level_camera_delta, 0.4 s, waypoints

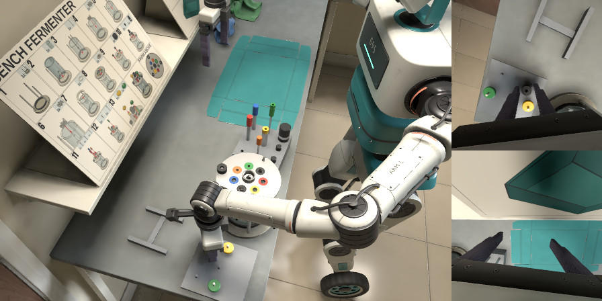R -31 741 1031, 0 100 0, 41 0 91, 128. L -36 946 428, 0 100 0, -18 0 98, 39. Base. Camera 973, 0 77 63, 100 0 0

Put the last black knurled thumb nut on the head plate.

L500500500500500500473 B500500500
